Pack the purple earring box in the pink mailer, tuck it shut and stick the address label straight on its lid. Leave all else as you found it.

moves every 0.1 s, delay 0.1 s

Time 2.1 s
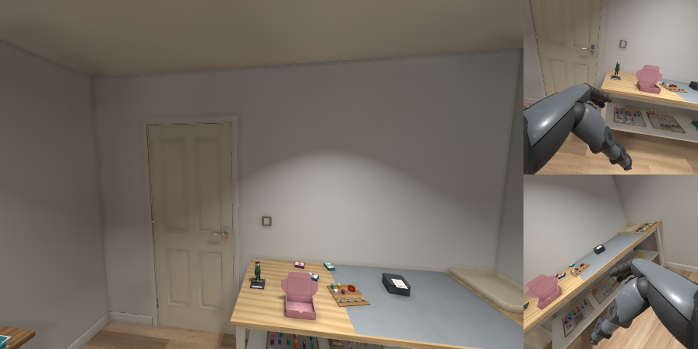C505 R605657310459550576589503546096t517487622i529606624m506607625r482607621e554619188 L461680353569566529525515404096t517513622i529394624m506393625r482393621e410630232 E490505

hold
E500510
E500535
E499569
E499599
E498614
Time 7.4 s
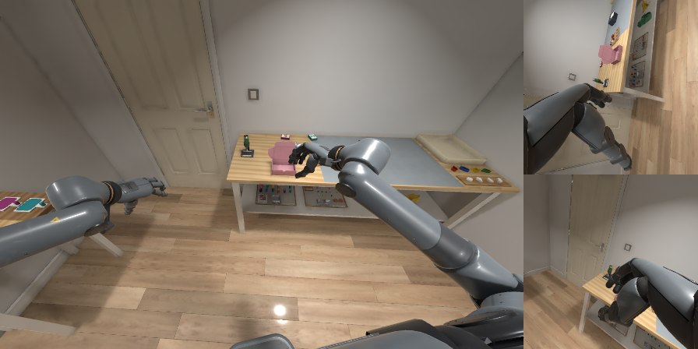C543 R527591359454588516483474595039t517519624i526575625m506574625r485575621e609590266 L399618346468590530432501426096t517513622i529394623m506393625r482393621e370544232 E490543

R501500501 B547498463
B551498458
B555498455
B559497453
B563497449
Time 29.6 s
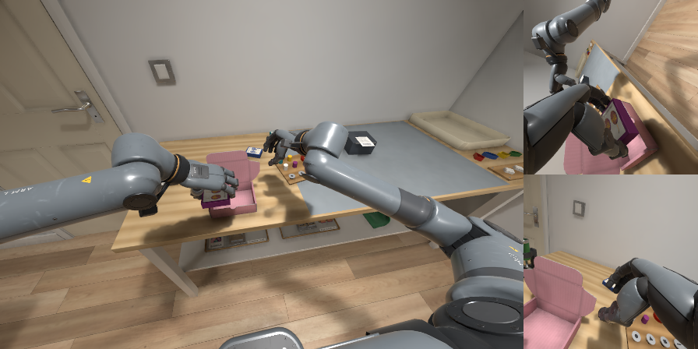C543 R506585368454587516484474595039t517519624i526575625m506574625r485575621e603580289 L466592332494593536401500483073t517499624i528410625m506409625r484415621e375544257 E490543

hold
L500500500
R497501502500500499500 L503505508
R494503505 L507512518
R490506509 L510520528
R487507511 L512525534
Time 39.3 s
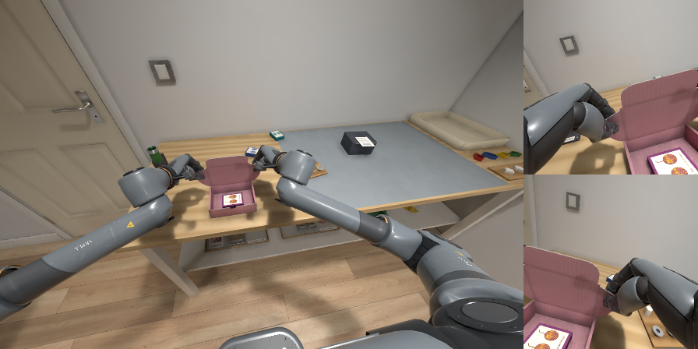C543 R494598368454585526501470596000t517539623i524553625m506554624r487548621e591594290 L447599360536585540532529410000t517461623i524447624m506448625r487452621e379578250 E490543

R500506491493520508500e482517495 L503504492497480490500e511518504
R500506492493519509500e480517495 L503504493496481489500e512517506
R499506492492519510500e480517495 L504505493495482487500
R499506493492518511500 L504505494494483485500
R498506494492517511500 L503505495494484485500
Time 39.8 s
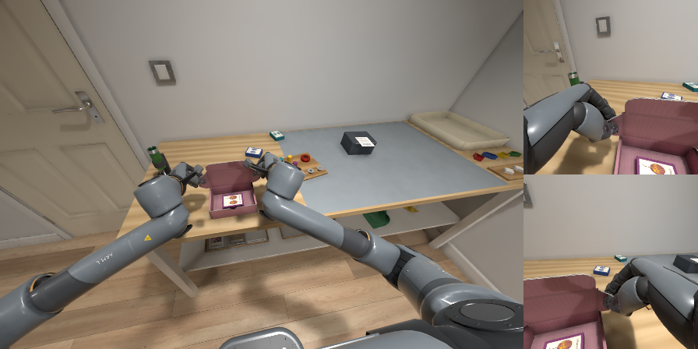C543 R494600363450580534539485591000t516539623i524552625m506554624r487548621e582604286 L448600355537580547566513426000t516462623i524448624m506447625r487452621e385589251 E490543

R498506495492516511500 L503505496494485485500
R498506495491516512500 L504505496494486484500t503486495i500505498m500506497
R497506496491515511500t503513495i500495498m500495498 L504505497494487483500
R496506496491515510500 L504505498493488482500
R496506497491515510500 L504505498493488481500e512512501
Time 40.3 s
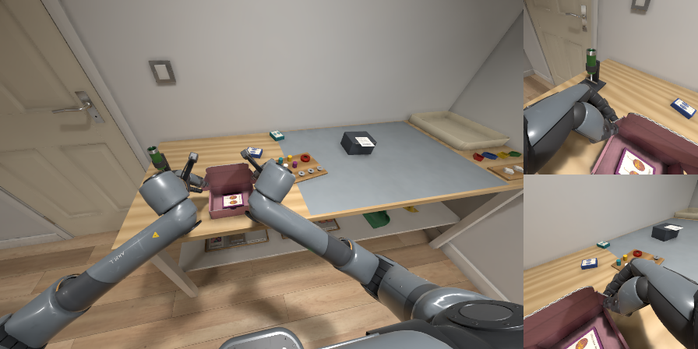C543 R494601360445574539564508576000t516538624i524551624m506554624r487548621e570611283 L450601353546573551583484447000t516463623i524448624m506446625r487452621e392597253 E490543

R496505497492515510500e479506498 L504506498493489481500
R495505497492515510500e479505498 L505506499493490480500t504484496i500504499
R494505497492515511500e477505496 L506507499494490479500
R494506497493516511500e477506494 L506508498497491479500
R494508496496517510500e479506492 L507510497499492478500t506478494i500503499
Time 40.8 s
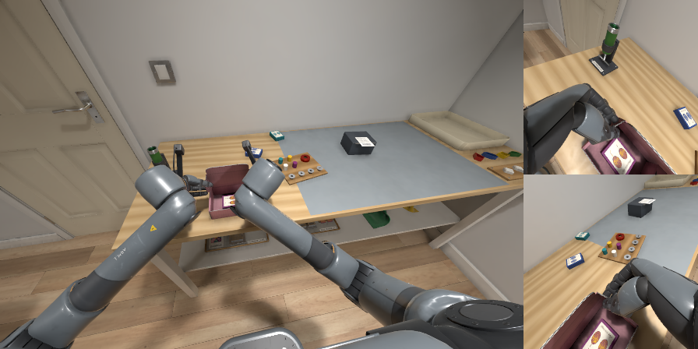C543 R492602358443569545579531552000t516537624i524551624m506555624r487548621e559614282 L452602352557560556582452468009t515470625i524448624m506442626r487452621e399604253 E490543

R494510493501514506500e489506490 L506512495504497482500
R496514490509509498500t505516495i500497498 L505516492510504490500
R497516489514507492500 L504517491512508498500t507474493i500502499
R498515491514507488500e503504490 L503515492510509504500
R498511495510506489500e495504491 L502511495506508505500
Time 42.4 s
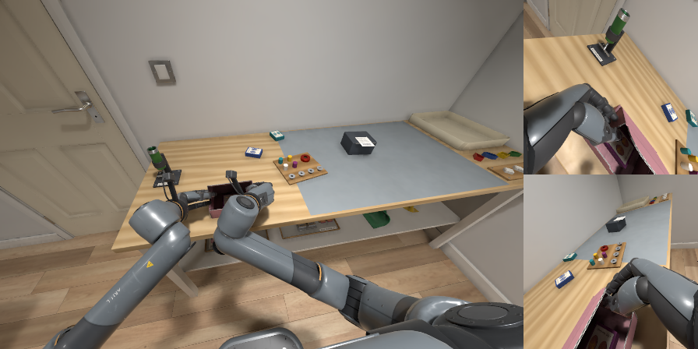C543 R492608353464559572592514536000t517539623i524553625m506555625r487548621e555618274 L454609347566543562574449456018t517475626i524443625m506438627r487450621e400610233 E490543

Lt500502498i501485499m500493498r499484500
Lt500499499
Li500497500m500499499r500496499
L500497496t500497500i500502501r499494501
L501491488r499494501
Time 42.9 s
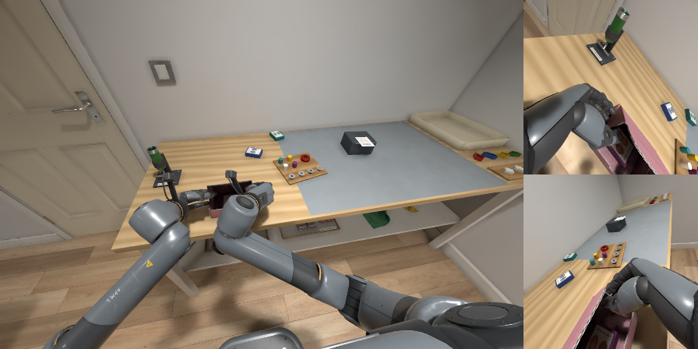C543 R491608353463559572592514536000t517539624i524553625m506554625r487548621e555618274 L454609346566543561574449456029t517476624i526429625m506431625r486436620e399609233 E490543

L496486482i500502500m500501500r500496501
L486485480r500499500
L480486483r500501500
L481490486e489490481
L486494492e491492487
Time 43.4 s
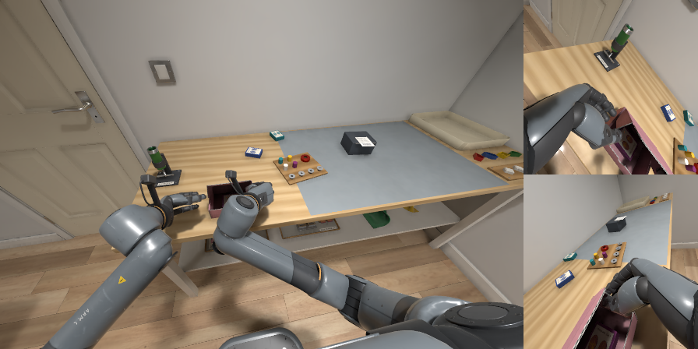C543 R491608353463559572592514536000t517539624i524553625m506554625r487548621e555618274 L448602338566542562574449456026t517474624i525432625m506432625r486432621e396607226 E490543

Rm500493497 L493497497
hold
hold
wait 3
L500501501
hold
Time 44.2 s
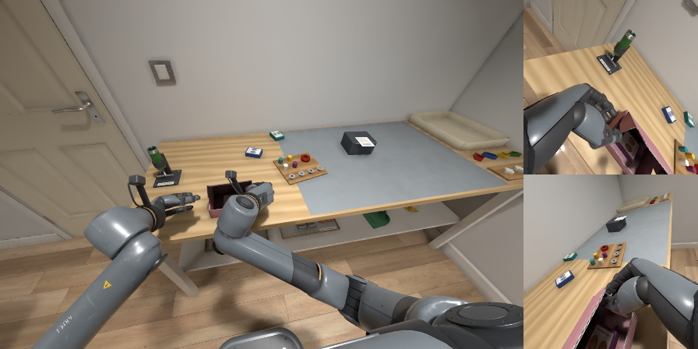C543 R491608353463560572592514536000t517539624i524553625m506554625r487548621e555618274 L445600336566543562574449456026t517474624i525432625m506432625r486432621e394605222 E490543

L500501500
hold
hold
L500497501503506503500t499496500i500504500m500503500r500503500
L500493503505513507500t499494500i499506500m500505500r500505500
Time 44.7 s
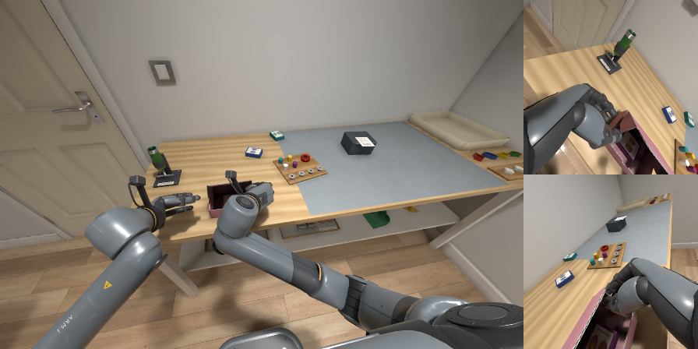C543 R491608353463560572592514536000t517539624i524553625m506554625r487548621e555618274 L445601336566543562574449455026t517474624i525432625m506432625r486432621e394605222 E490543

L500489503507518510500t500494500m500506500r500505500
L501487504509522512500t500494500i499506500m500506500r500505500
L501487504510524512500t500494500i499506500m500506500r500505500e476471500
Rt502513496m500493496 L501487504510525512500t500494500i499506500m500506500r500505500
L501487504510525513500t500494500i499507500m500506500r500505500
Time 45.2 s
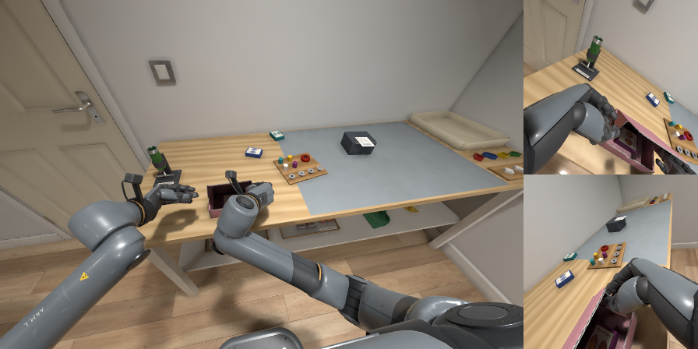C543 R491608353463559572592514536000t517539624i524553625m506554625r487548621e555618274 L446596337576548543561470426009t517466624i525441625m506440625r486439621e385595222 E490543

L501487504510524513500t500494499i499506499m500506499r500505500
L502487504510524513500i500504499m500502499r501506500
L502487504510524513500t501488496i499507497m500504498
L502487504509524513500t503480492i499511495m500505497
L502487504509525513500t503479491i499512495m500505498
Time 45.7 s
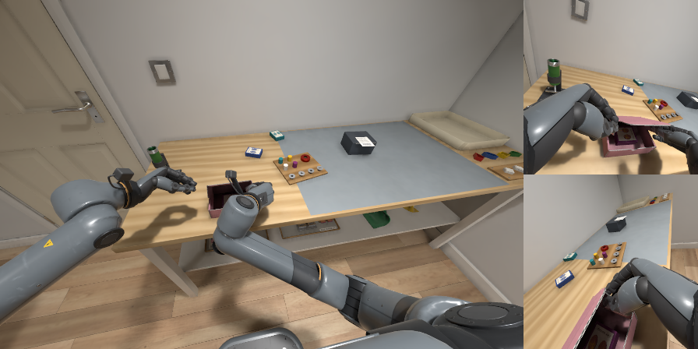C543 R491608353463559572592514536000t517539624i524552625m506554624r487548621e555618274 L447589338577561518525497403000t517459623i524448625m506447624r487447621e374576226 E490543

L503486504510525513500t502489496i499508497m500502499
L505486503510524513500t501498499i500502499m500500501
L514488503508522515500t501501500i500501500m500499501
L525491504507518516500
L537497506503507514500
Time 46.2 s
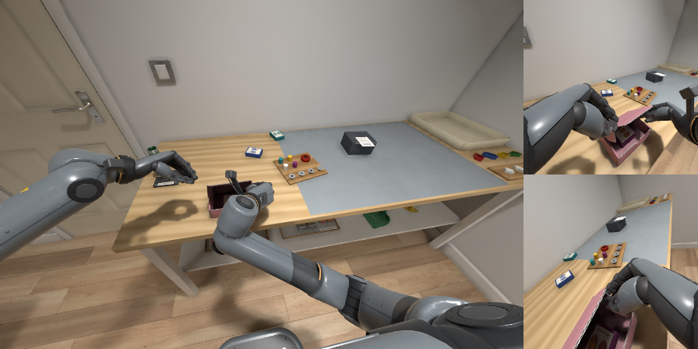C543 R492608353464560572592513536000t517539624i524553625m506554625r487548621e555618274 L450583339563578498479515403000t516458623i524447625m506448624r487448621e372566238 E490543

L544504506500496511500i500502499m500500499
L540508504499493508500
L531510503500494505500
L519511502
L511511501
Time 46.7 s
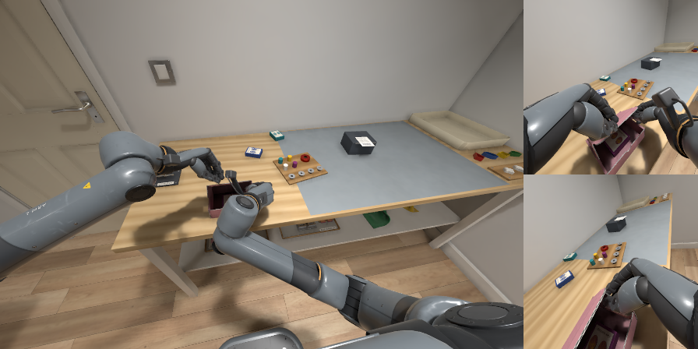C543 R491608353463560572592514536000t517539624i524552625m506554624r487548621e555618274 L469585342547588499476512404000t516459623i524447625m506447624r487448621e377569256 E490543

hold
L501503500500500500500
hold
Lt501498499r500502500
Rt502510497i500497499m500494497 Lr500504500
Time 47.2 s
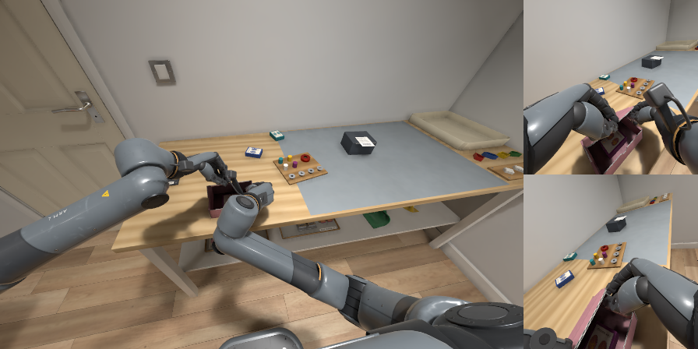C543 R491608353463560572592514536000t517539624i524552625m506554624r487548621e555618274 L472588342546589500477512403000t516459623i524447625m506447624r487448621e379572258 E490543

Rt501503499i500499500m500498499
Rt500499500i500501500m500501500r500501500 Lr500499500
Rt500499500i500501500m500501500r500502500 Lr500498499
Rt500499500i500502500m500502500r500503500 Lt501497500i500503500
Rt500498500i500503500m500503500r500503500
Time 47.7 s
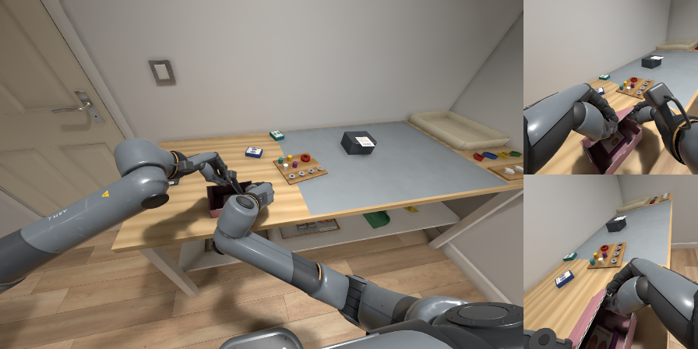C543 R491608353463560571592514536001t517537624i524554625m506555625r487549621e555618274 L472588342546589500477512403000t516458623i524447625m506447624r487450621e379572257 E490543

Rt500495500i501507500m500506500r499507500 Li500503499
Rt500490500i501512500m500510500r499512500
Ri501511500m500509500r498517501 Lm500501500
Rm500506500r499511500
hold
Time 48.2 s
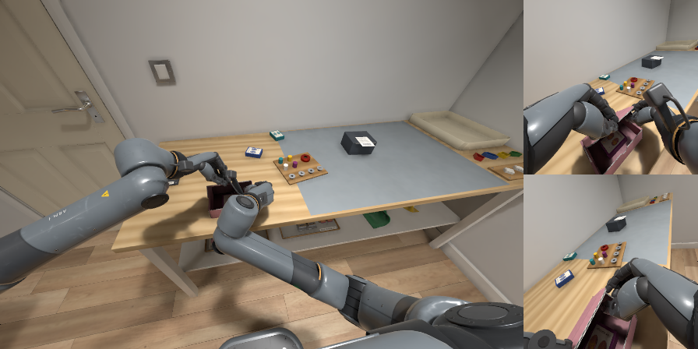C543 R491608353463560571592514536020t517528624i525565625m506565625r486562622e555618274 L472588342546589500477512403000t516458623i524448625m506447624r487449621e379572257 E490543

Rr500501499 Lt501498499i500502499
hold
hold
R501499498
R503494492
R507487485
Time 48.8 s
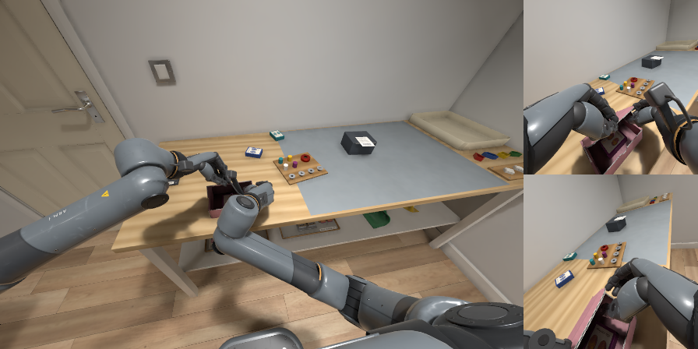C543 R492608352463560571592514536025t517526624i525568625m506567625r486568621e555618274 L472588342546589500477512403000t516458623i524447625m506448624r487449621e379572257 E490543

R518484485500499499500
R528485491501496498500e516505483
R527489505503487495500e530502484
R520494517506479491500e545493493 L501500500500499501500t501494499i500504499
R511497522508475489500e552486500 L501502499502496503500
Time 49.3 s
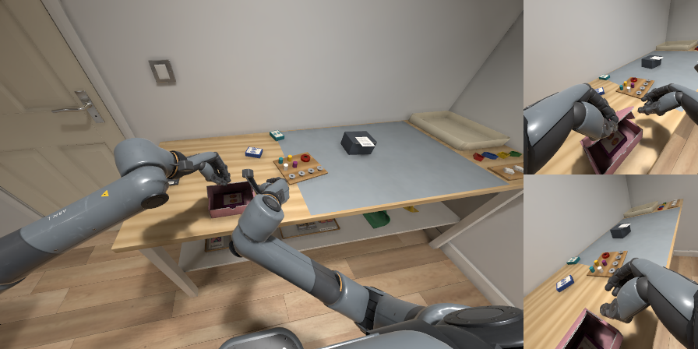C543 R502601350457560568587508548025t517526624i525568625m506567625r486568621e563619269 L471588342546589500477512403000t516458623i524447625m506448624r487449621e379572258 E490543

R506499523508473489500e550482503 L502503496505494504500
R503499523508472489500e548478504 L503504494507492505500
R502499523508472489500e544474506 L503504494507491506500
R502500524509473489500e541470508 L503505495506492506500
R501501525508473489500 L503505496506492505500
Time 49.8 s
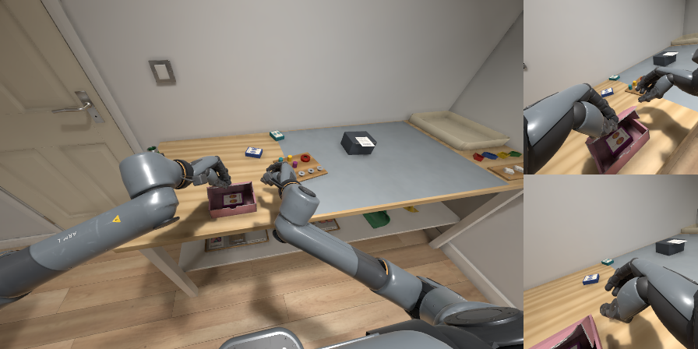C543 R504600361440562550552483584025t517526624i525568625m506567625r486568621e588609270 L472589340537592515489520403000t516457623i524447625m506447624r487449621e380575257 E490543

R498502526508472489500 L503505496507492505500
R494502525508472489500 L503505495507492506500
R490504525508473489500 L502506495506492506500t501495498i500505498m500503499
R486505526508473489500 L503506496506492505500
R483507525508473489500e502451541 L503506497506492505500
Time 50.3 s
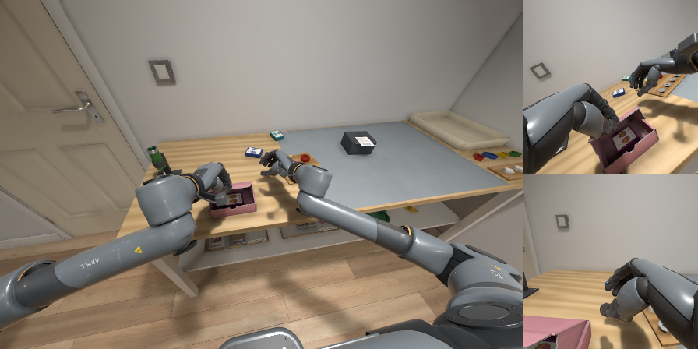C543 R500603373434570527500464593025t517526624i525568625m506567625r486568621e602591280 L473592338525592531501532405000t516457623i524448625m506447624r487449621e383581258 E490543

R481507525508473489500e495444545 L502506497506492506500
R480507522507475490500e487443544 L502505497506492505500
R479507518506477491500 L502505497506493505500
R472509509507477490500 L502505497506493505500
R460512499508476489500 L503506497506492505500
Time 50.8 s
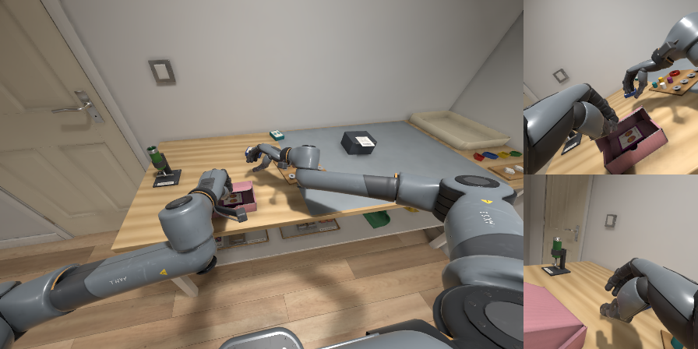C543 R489607383440579506451457576025t517526624i525568625m506567625r486568621e597564302 L474594337511589544510543410000t516458623i524448625m506448624r487449621e389587262 E490543

R458513492507479490500 L503506497506492505500
R463511490505483492500 L502506497506492506500
R477507492503489495500 L502505498504494504500
R490503496 L502502499502497502500
hold
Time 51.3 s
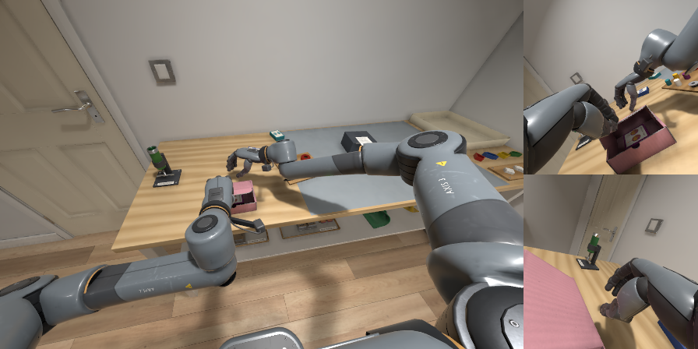C543 R472613379451587497425459552025t517526624i525568625m506567625r486568621e578548316 L475596335497585553518553417000t516458623i524448625m506448624r487449621e395591266 E490543

hold
R499500500
R491506498500499500500
R483511495500498500500
R482512492
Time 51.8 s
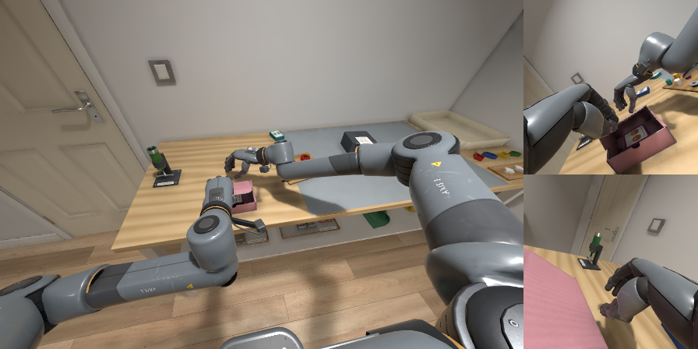C543 R469614378451587497424459551025t517526624i525568625m506567625r486568621e577549317 L475596335496584553518553417000t516458623i524448625m506448624r487449621e396592267 E490543

R487508491500499500500 L500501500
R494504494 L501504499504499500500
L501507499508498501500
R500500499t500500499 L500509500510498502500e499501497
L500510501510498502500
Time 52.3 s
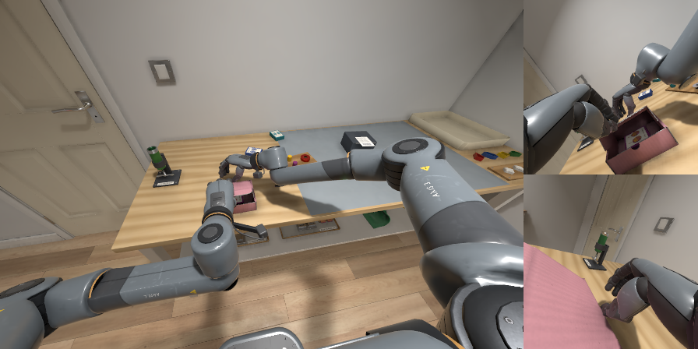C543 R465617375451587496424459550024t516527624i525568625m506567625r486568621e574553318 L475598335495580560519559422000t516458623i524448625m506448624r487449621e396592266 E490543

Rt501498500 L500511501510498502500
L500512502508499502500
Rt502495501 L499511504506500501500
L498510505505500501500m500501500
R499502498t504493501 L498510507
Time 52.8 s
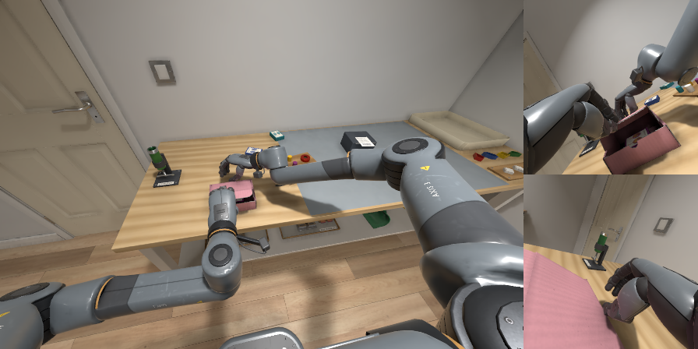C543 R465617376451587496424459550021t514530623i525568625m506567625r486568621e574553318 L475602335491570571518571432000t516458623i524448625m506448624r487449621e396594264 E490543

Rt504492501 L498509509502499501500
Rt505492502 L498507507
Rt505492502
Lt502492498i500505499
Rt502494501 Lt502491497i500505498m500502499
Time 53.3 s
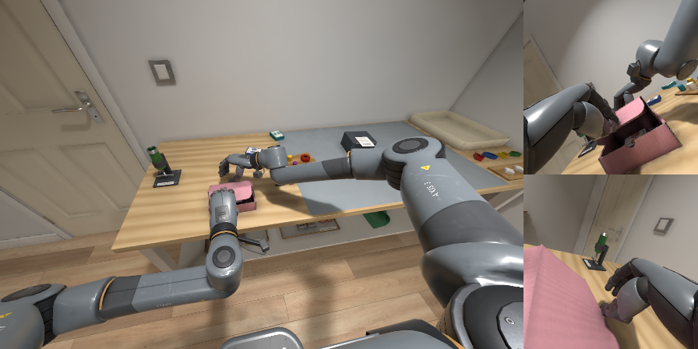C543 R465617375451587496424459550025t518526624i525568625m506567625r486568621e574553318 L474604337490568573518573434000t516458623i524448625m506448624r487449621e396594264 E490543

Li499506498
Rt501495500 L499503503501501500500t502490496i499507497
Rt500495500 L499506504502501500500t502489496m500503499r500501500
L499509504502501500500t503488496i499508497m500503499
Rt499495501 L500509504503501500500t503487495
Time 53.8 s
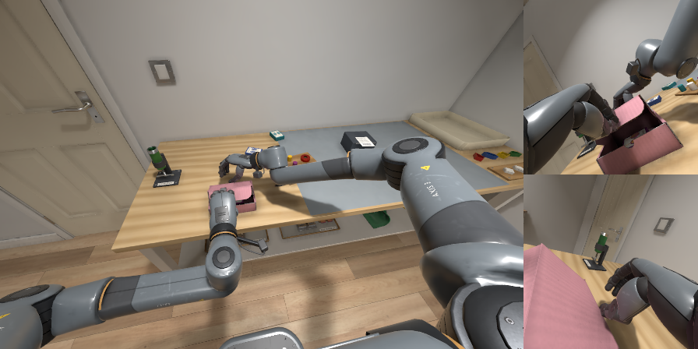C543 R465617375451587496424459550026t519525623i525568625m506567625r486568621e574553318 L474606338490567574518574435000t516458623i524449625m506449624r487449621e396594263 E490543

Rt499496501 L500509504506500501500t502489496i499507497m500502499e501499502
L500508505508500501500t503488496m500503499
L499502505499500500500t503487495i499508496m500503498r500501500
L499495502487500498500t503486495
Rt499497500 L500490499481501496500t503485494i499509496m500504498
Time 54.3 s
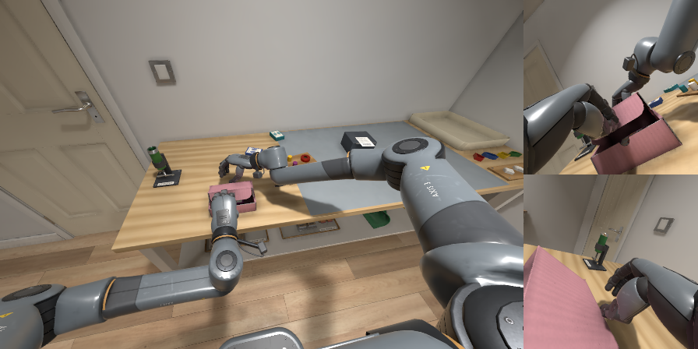C543 R465617375451587496424459550026t517525624i525568625m506567625r486568621e574553318 L474609340490565576517576437000t516457623i524449624m506449624r487450621e396594264 E490543

L500490498480501496500t503484494i499510496e498494505
L500490500482501497500t503490497i499507498m500503499
Rt500497500 L500491502484501497500t501499500i500502500m500501500r500498500
L500493504489501498500t501500499m500501500
Rt500498500 L499494505t501499499i500501499
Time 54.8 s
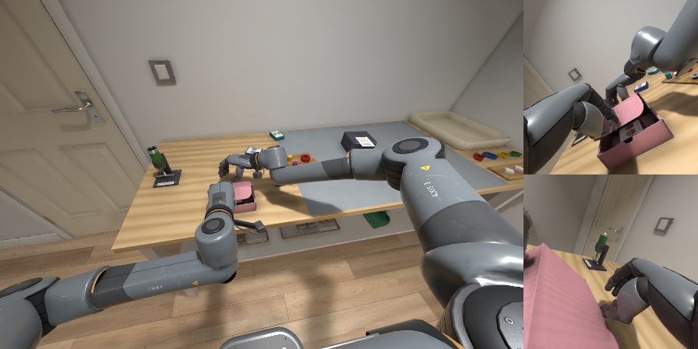C543 R465617375451587496424459550026t517525624i525568625m506567625r486568621e574553318 L474604339497586551519550416000t516458623i524448625m506448625r487450620e395592266 E490543

L499496505503500500500
L499498503509499501500t501496499
L500502501514499503500
L501504499518499504500t501497499e499502496
L501506497520499504500e500503496
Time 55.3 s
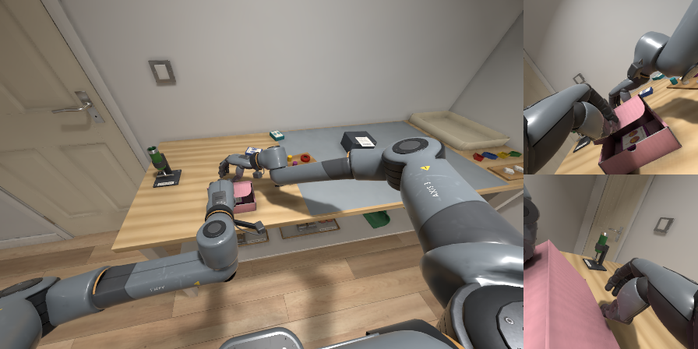C543 R465617375451587496424459550025t517526623i525568625m506567625r486568621e574553318 L474603341494578562519562423000t516458623i524448624m506449624r487449621e395592266 E490543

L501506496520499504500e501504497
L501505497514499502500
Rt500498501 Lt501495498i500503499m500501499
Lt502486495i499509497m500504498r500501500
Lt504478491i499513495m500507497r500502499
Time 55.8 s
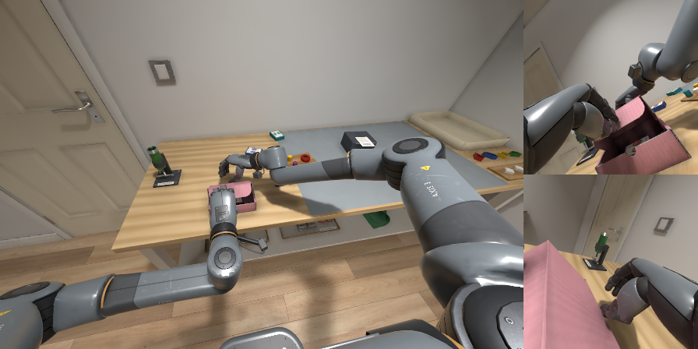C543 R465617375451587496424459550026t517525624i525568625m506567625r486568621e574553318 L474604340490561578517579441000t516458623i524448625m506449624r487449621e396593264 E490543

Lt504476489i499515493m500507496r500503499
L499499499494501499500t504482492i499511495m500505497r500501499
L499497498488501498500t504482493i499512495
R502495501500501500500 L500497497485501497500t505480491i499513494m500506497r500501500
R505487502500502500500t500499500 L500498497485501497500t505477490i499515494m500507497r500501500
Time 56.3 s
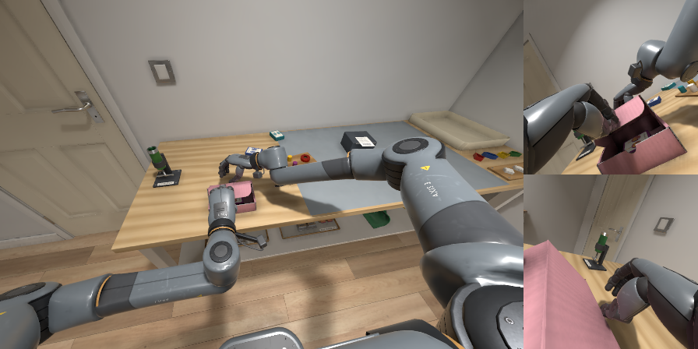C543 R465617375451587496424459550026t517525624i525568625m506567625r486568621e574553318 L474603339492570571518571432000t515455622i524448625m506448624r487451619e395593264 E490543

R509480496 L500499497489501498500i499515493
R513479487t500501499
R514481482t500502499 Lt503486493i499511495m500506497r500499500
R514485481 L501500500t502492496i499506497m500504498r500498501
R511493484 Lt502498498i500503499m500502499
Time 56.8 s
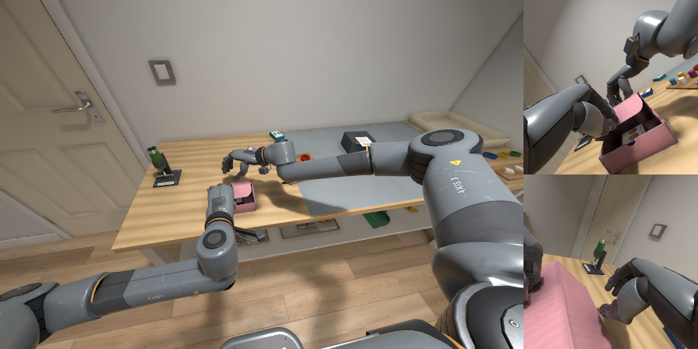C543 R471607370451587497425459551025t517526623i525568625m506567625r486568621e582547315 L474604338494579561518561423000t515455622i524448625m506448625r487451619e395593264 E490543

R507502488 Lt501501500i500501500m500501500r500498501
R503505493 Lm500500501
Lm500500501
Rt500498501 Lm500499500
hold
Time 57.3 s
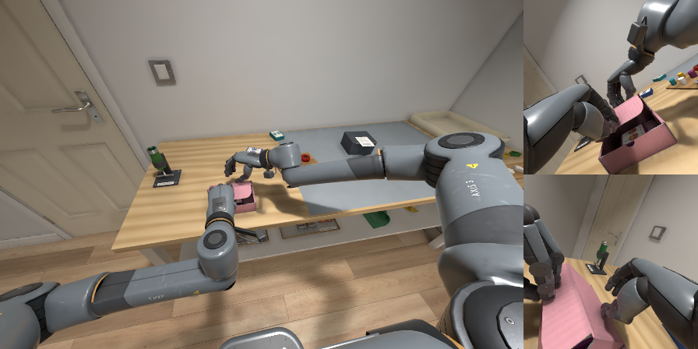C543 R473607366451587497425459551023t516528623i525568625m506567625r486568621e587546312 L474604338494579561518561423000t515458623i524448625m506448625r487449621e395593264 E490543

Rt501497501
L499498501498501500500t501499499i500500499r500499500e498495503
Rt501496501 L499491505490501500500t500506500i501494501m500494501r499494501e500492509
L498485508482501499500t500515500i501486501m500488501r499490500e503491514
L498483509479501498500t500520501i502484501m500484501r499486500e506491517
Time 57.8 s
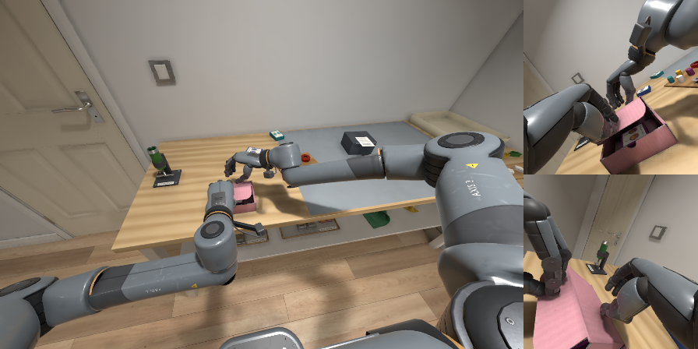C543 R473607366451587497424459551024t517527624i525568625m506567625r486568621e587546312 L474602339495584554518554417000t516460622i524444625m506445625r487446621e395591266 E490543

L498485510480501498500i501485500m500487500r499490500e507491517
L498489511482501498500t500508500i501493499r499490500
L498494512483501497500t501502500
Rt499497500 L498498511481501497500
L498501510480501497500
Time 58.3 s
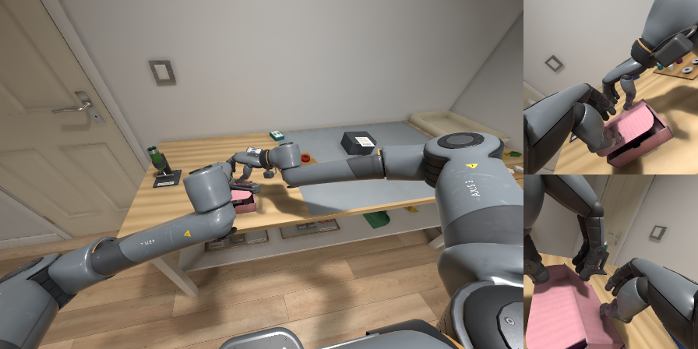C543 R473607366451587497424459551025t518526624i525568625m506567625r486568621e587546312 L473596344500598521517520404032t516478623i526429625m506430625r485430621e399587274 E490543

L499506506483500497500
L500509504487500497500t500499501i500501500
L500510502490500498500
L500509501493500499500
L500505500496500499500
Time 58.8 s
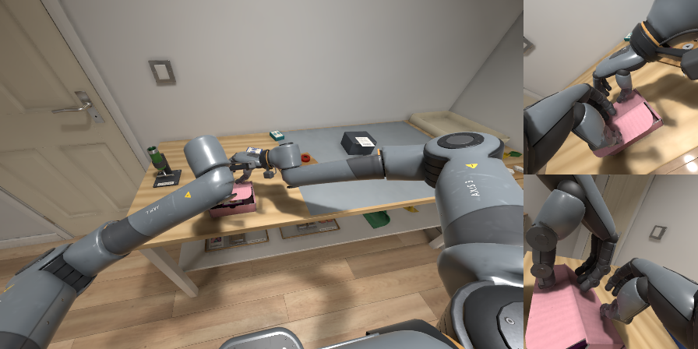C543 R473607366451587497424459551025t517526624i525568625m506567625r486568621e587547312 L473600345504600494517493402031t516477624i526430625m506429625r485429621e404587279 E490543

hold
hold
R496499508500501500500t499498500
R491499516 Lm500501499
R487504519t500501500
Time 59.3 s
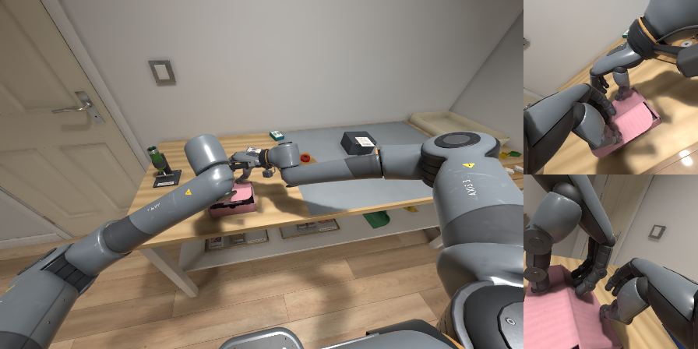C543 R472607368451587497425459552027t516524624i525568625m506567625r486568621e586547313 L473601345505600492517491402031t516477624i526430625m506429625r485429621e404587279 E490543

R485512519
R487519516t501502500
R490520511 L500500500
R495517503t500501500
R498511497 L500501500501500500500
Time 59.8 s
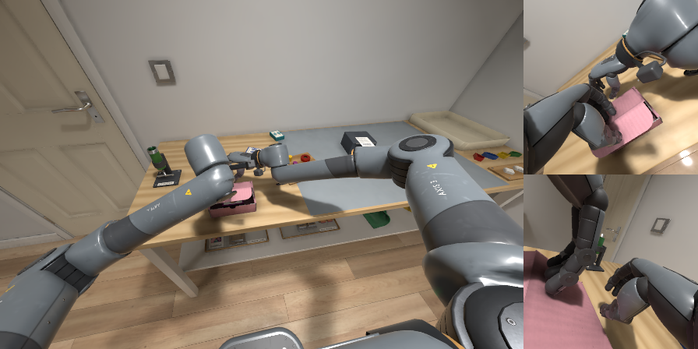C543 R466615376451587497425459552025t517526624i525568625m506567625r486568621e576551317 L473601345505600492517491402030t516477624i526430625m506430624r485429621e404587279 E490543

L499504498507500502500
R500501498 L499507497513500503500
L499508499514500502500m500499501
L499508503511500502500e492501492
L499508508505500501500t500499499
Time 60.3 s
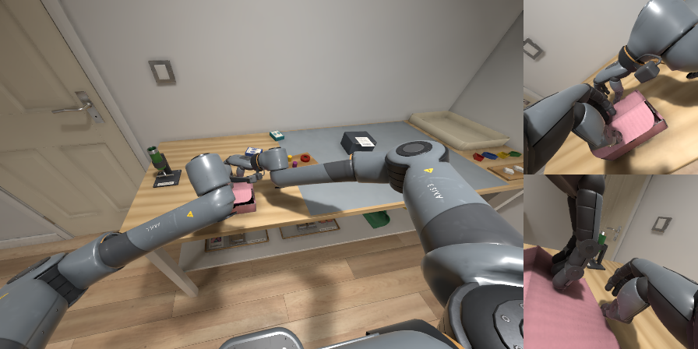C543 R466617375451587497425459552024t516527624i525568625m506567625r486568621e576554317 L472604346502600509517508402031t517477624i526430625m506430625r485429621e401589275 E490543

L499507510500500500500
Rt501499500
L499501502t501496499
Rt501498500 Lm500501500
Lt501495500
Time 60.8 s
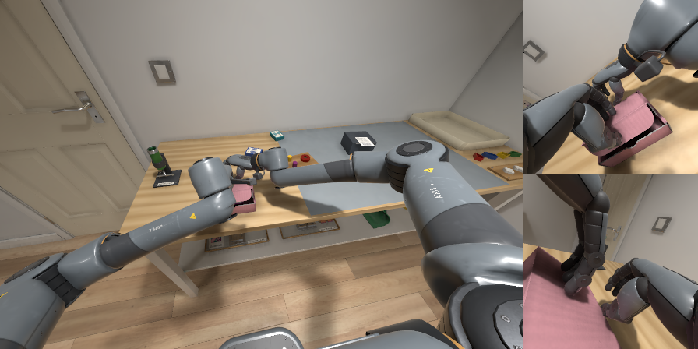C543 R466617375451587497425459552024t517527623i525568625m506567625r486568621e576554317 L472606348502599510517510402034t516480623i526430625m506429625r485429621e400588275 E490543

L500501501t501494499m500501499
L500504500504500500500t501495499i500502499m500502499r500505500
L500508499508500501500t501492499i500504499m500503499r501506500
Rt501497501 L500512497512500502500m500502500
L501514494514500503500
L501514492514500502500r500501500
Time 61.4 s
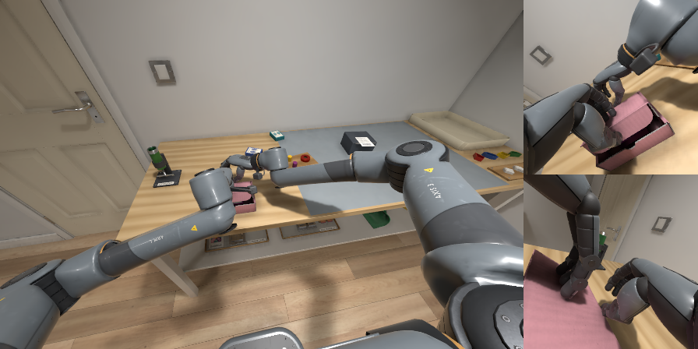C543 R466617375451587497425459552024t517527623i525568625m506567625r486568621e576554317 L472608348500598521517521404029t517478623i525433624m506431624r486435621e399590271 E490543

L501514491513500501500
L502512489508500499500t500496499
R500499501 L502510488503500497500t500498500i500499501m500501500r500501500
R504490505500501500500 L501510490t500499500e497503492
R510479510t499501500 L501513494500499499500e498502495
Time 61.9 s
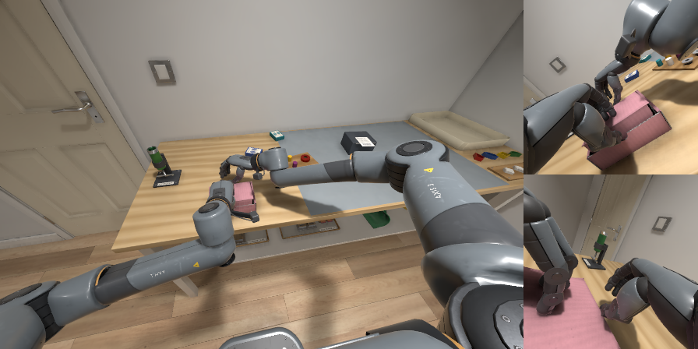C543 R466617375451587497425459552026t518525624i525568625m506567625r486568621e576554317 L473613344500592539516538409029t517477623i525433624m506429625r486434621e396594263 E490543

R521470512 L501515496t500501500i500499500
R529466511 L501515496501500500500t500499500i500501500m500503500
R529470508 L501511497
R522478505 Li500498500m500502500r500495500
R512489504 Lt500501500
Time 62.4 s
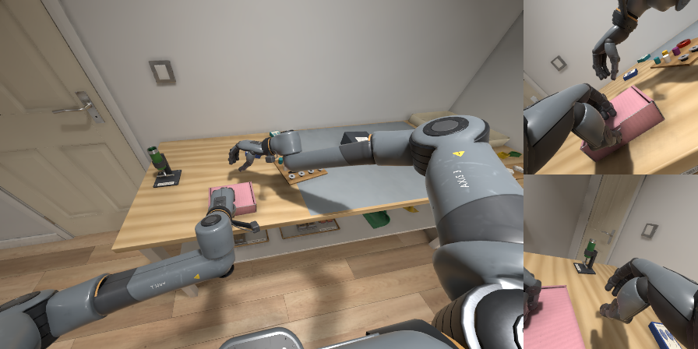C543 R477603380451587498425459553025t517525624i525568625m506567625r486568621e581540315 L473618342499591541517541410030t517476624i525433625m506427625r486434621e395596262 E490543

Lt500501500m500504499r500495500
Lr500498500
R500501501 Lm500505500
Lm500506500r500501500
Lm500507500
R500501502
L500507500m500508499
